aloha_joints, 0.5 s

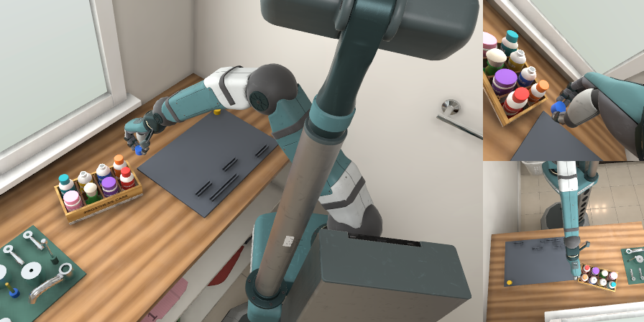R joints -59 42 92 9 0, 379 566 135, 0 0 -100, 51 86 0, 20, tips 15 29 124, 23 64 125, 6 64 125. Torso joints 656. Base. Camera -402 282 1013, 67 -3 -75, 8 -99 11
[-1.035, 0.741, 1.604, 0.152, -0.003, 0.21, 0.015, 0.029, 0.124, 0.023, 0.064, 0.125, 0.006, 0.064, 0.125, 0.656, 0.000, 0.000, 0.000]

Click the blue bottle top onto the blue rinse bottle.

[-1.172, 0.875, 1.295, 0.328, 0.000, 0.05, 0.016, 0.039, 0.122, 0.023, 0.059, 0.124, 0.006, 0.060, 0.123, 0.656, 0.000, 0.000, 0.000]
